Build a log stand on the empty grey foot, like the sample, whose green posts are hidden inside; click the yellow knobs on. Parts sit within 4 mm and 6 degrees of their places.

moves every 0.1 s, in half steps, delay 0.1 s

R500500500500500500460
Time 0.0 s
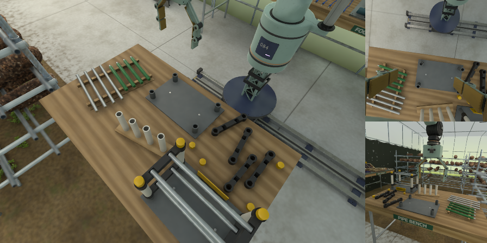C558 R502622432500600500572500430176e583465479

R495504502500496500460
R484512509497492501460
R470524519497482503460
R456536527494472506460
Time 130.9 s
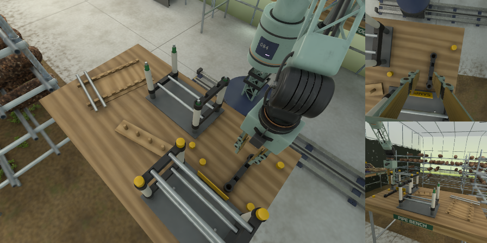C558 R564658311500600502571502429046e605509402

R510592472
R505568487
R501540496
R501524498
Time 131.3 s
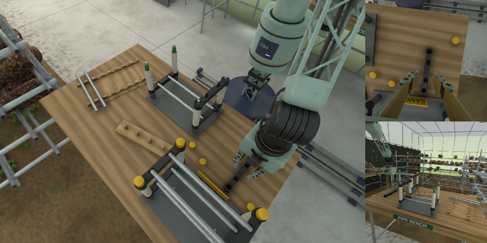C558 R566675305500600501571501429046e604522393

R500512500
hold
R500500500500502500500
hold
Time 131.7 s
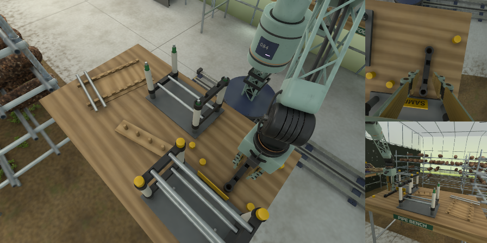C558 R566677305500600500571500429046e604523392

R500500500500500500500
R500504500
R498518499
R498534499
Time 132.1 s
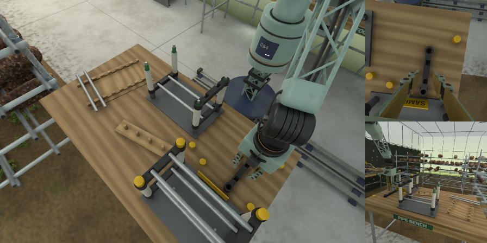C558 R566678305500600500571500429046e604523392

R498546499
R500546500
R500536500
R500522500
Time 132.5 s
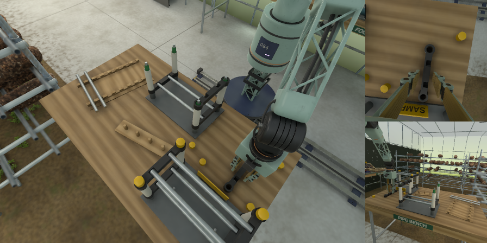C558 R566687305500600501571500429046e603528390

hold
hold
hold
R500500500500500500460
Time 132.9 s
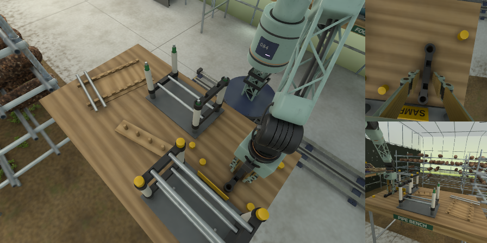C558 R566688305500600500571500429046e602530389

R500502500500500500460
R500500500500500500460
R500500500500500500467
hold
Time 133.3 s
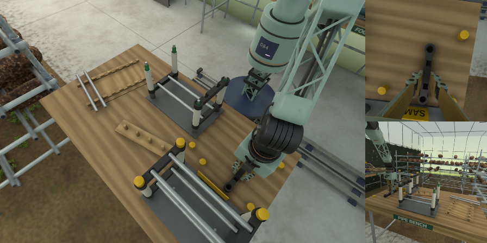C558 R566688305500600500571500429023e602530389

hold
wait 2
R500480500
R499456502
R496418505
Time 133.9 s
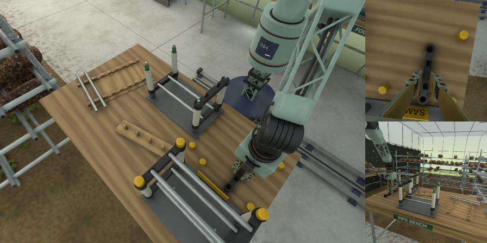C558 R566686305500600500571500429023e603529389

R492394510500500500500
R484376522
R475372534
R465378549
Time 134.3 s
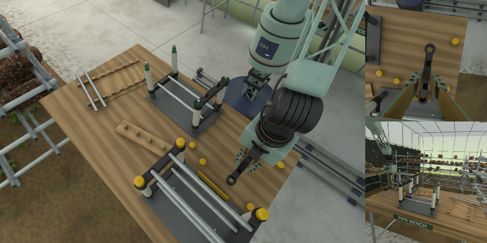C558 R564664308499600499571500429023e604516397

R457384561
R446396574
R437408586
R433422593
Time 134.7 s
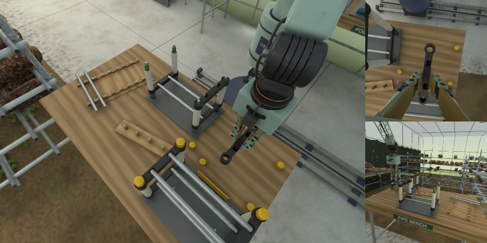C558 R554642321499600498571499429023e603499411

R429434598
R424446604
R421454608504500499500
R420462609
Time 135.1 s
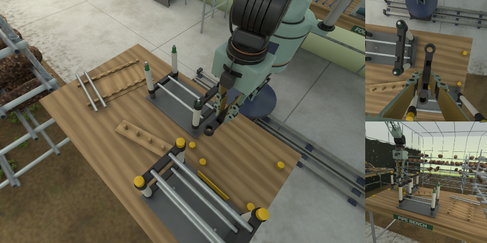C558 R540629341500600498571499429023e598487426

R419470613
R417476612
R416482614
R416488614
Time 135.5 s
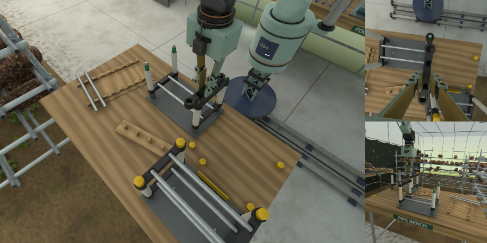C558 R524622364500600498571498429023e591479441

R418494615
R417496612504498501500
R416498614
R416502614
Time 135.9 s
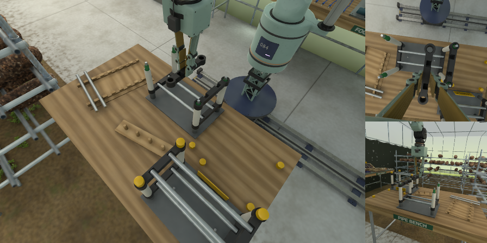C558 R507621387501600499571499430023e584476454

R416506614
R418508611
R423510606
R437510588
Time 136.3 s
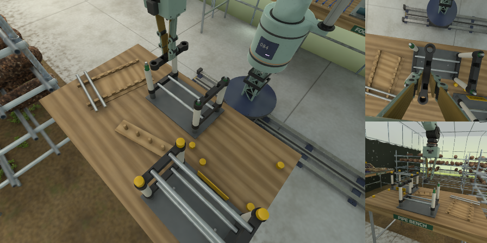C558 R491622410501600499572498430023e575476465

R453510566
R469510540
R482510521
R493504508
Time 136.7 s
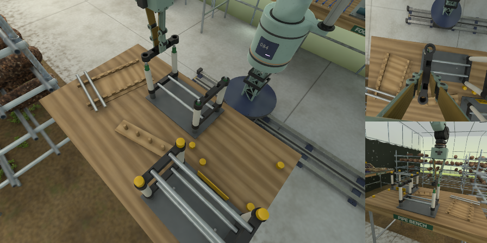C558 R482624422501600499571499430023e569477472

hold
hold
hold
R500516500
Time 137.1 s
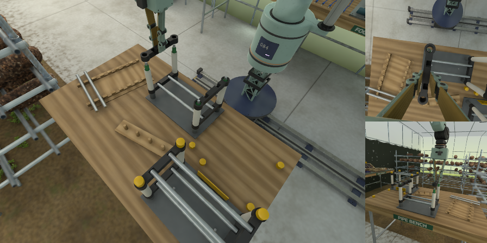C558 R481624423500600500571500430023e569477472

R500530500
R498540499
R500540500
R500540500
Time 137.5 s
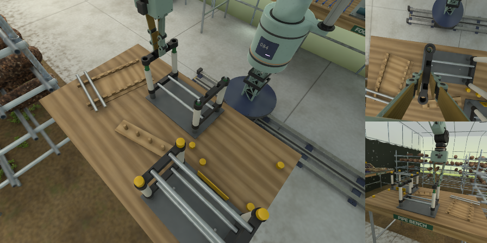C558 R481630423500600500571500430023e567479471

R499540502
R501530503
R499520502
R500508500
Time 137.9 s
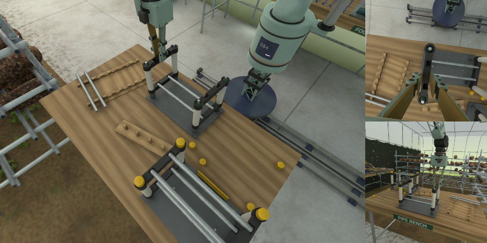C558 R481637423500600500571500430023e564482469

R500502500
hold
hold
hold
R500500500500500500523
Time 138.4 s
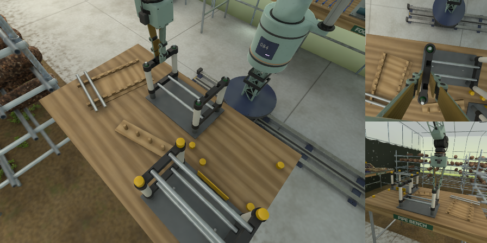C558 R481638423500600500571500430023e564482469

hold
hold
hold
hold
hold
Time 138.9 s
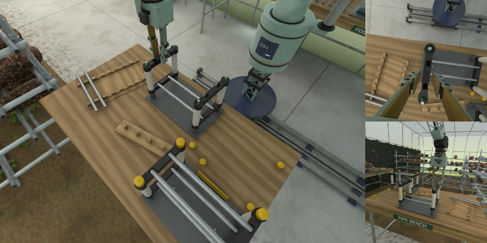C558 R481638423500600500571500430046e564482469

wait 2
R496482501500498500500
R487462500500494500500
R465448498502484501500
R438450495504472501500
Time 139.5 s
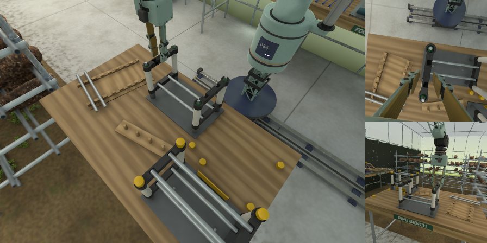C558 R480634423500600500573500431046e564481470

R405468491503458503500
R381486493502448505500
R363508491502442507500
R361522490502440507488
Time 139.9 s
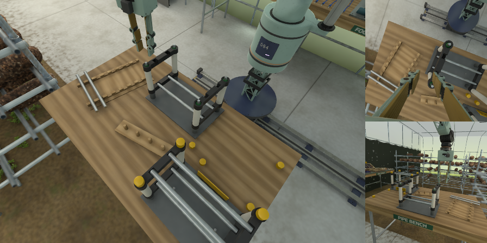C558 R463627422498600502588502453046e557488469

R362532488501440509500
R361538490498440510500
R364544489498440512500
R367548490498442512500
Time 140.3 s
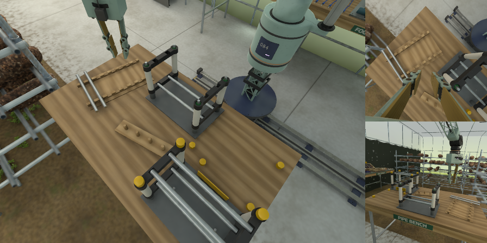C558 R435632420496600501600504494034e540508466

R377556492496448511500
R388562492496452511500
R403570493496460511500
R417578494496466511500
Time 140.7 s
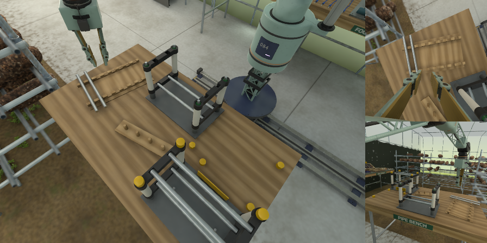C558 R411642418493600498595508531034e524534466

R427588495495470509500
R440602495495474507500
R451614495497480508500
R469604497498488506500
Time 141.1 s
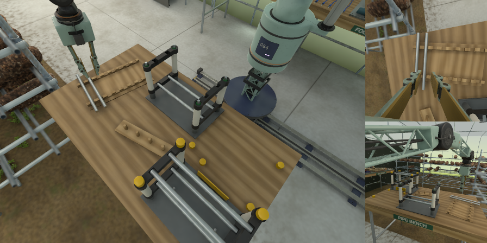C558 R397658417491599494585511551034e514561466

R484578498
R492548499
R494530498499500504500
R498512499
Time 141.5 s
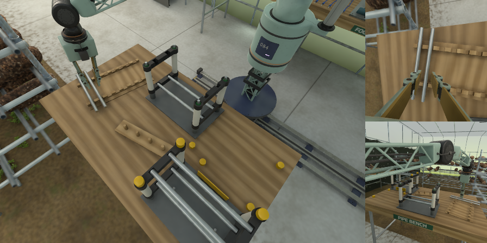C558 R393675417490599492582513556034e510575466

hold
R500500500
hold
R500504500
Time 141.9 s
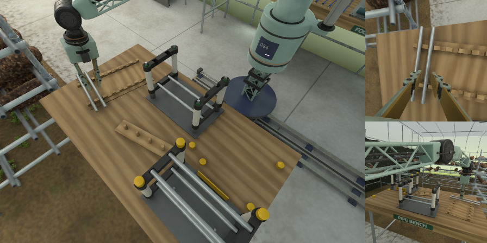C558 R392677417489599492582514556034e511574466

R500516500
R500532500
R500544500
R500544500
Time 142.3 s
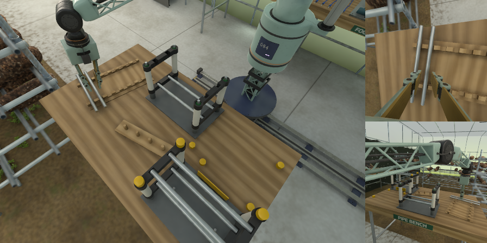C558 R392680417488599492582514556034e510575465

R500530500
R498518499
hold
hold
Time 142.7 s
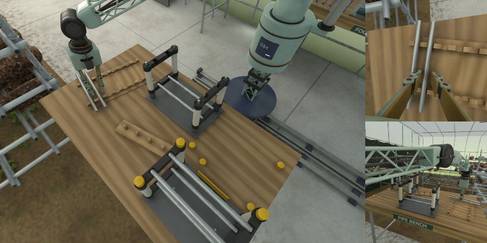C558 R392687417489599492582514556034e510579465

R500500500500500500466
hold
hold
hold
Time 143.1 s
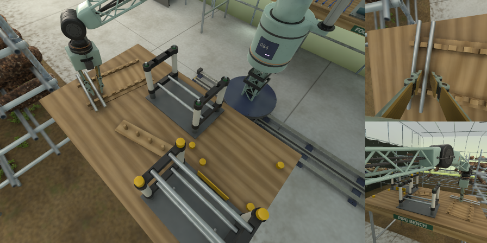C558 R392687417489599492582514556024e510579465

hold
hold
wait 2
R500480500
R503456499
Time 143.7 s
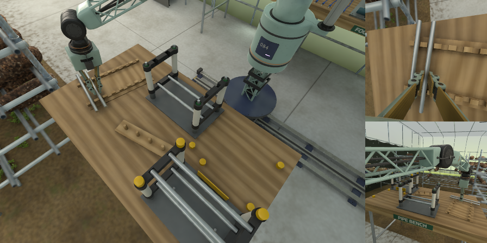C558 R392687417489599492582514556014e510580465

R511418498500498500500
R520396497
R537386492
R549392488501498498500
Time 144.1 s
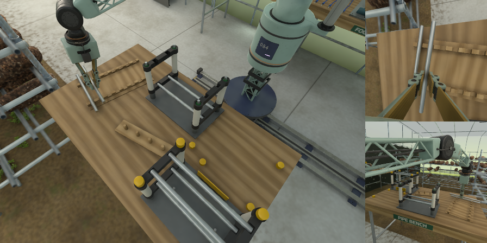C558 R394673416488599491581515556014e512566466

R563404484
R574412482501496496500
R584420479501494496500
R596426475501494496500
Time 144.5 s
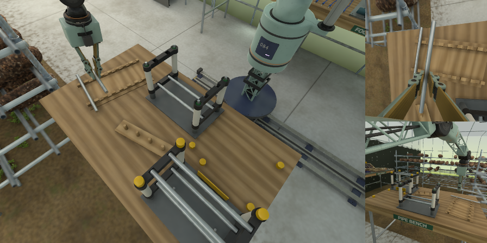C558 R406653413487599491580516557014e522539465

R607428475499494496500
R617436470500494494500
R622442469500494494500
R625452466500494494500
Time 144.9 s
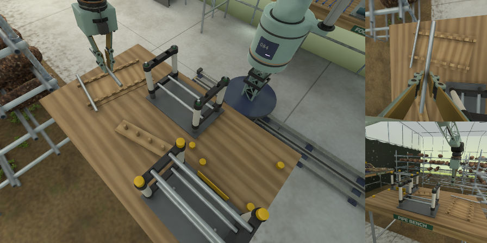C558 R427639408487599489578516561014e537513464

R629456466500494494500
R631462466500494494500
R631466466501492492500
R631470466500492494500
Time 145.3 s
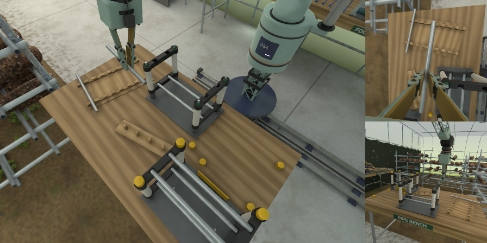C558 R453630401488599488576516563014e555493463

R632474465500492494500
R634476465500494494500
R632482465500494494500
R629492466500492494500
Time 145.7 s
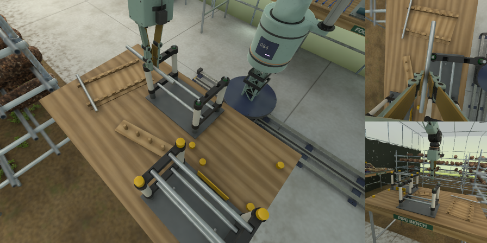C558 R480624394490599487572516567014e572479462

R618502468500492494500
R592514476
R559522483500496494500
R529526491
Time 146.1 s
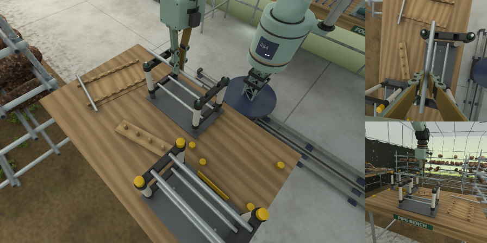C558 R504624388491599487570516570014e585472461

R510520495
hold
hold
hold
